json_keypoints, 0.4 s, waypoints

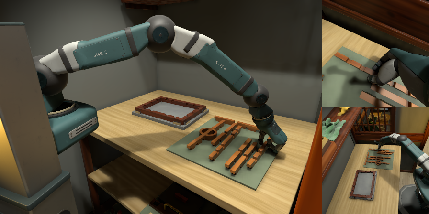R 414 -624 27, 47 20 -86, -32 -87 -37, 11, tips 15 27 124, 16 63 125, 6 44 75. Base. Camera -347 -526 452, 86 37 -36, 38 -92 -3
{"arm": {"points": [358.0, -647.4, 130.3, 419.2, -610.1, 32.9, 409.4, -637.2, 21.3], "thumb": [15.2, 27.3, 124.4], "index": [15.5, 63.2, 124.8], "middle": [6.3, 43.7, 74.6]}, "base": [0.0, 0.0, 0.000]}

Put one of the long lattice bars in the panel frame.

{"arm": {"points": [359.2, -645.9, 122.9, 417.8, -612.3, 23.2, 411.7, -629.8, 15.7], "thumb": [16.3, 45.2, 119.5], "index": [17.1, 49.2, 120.8], "middle": [6.3, 43.7, 71.6]}, "base": [0.1, 0.0, 0.000]}
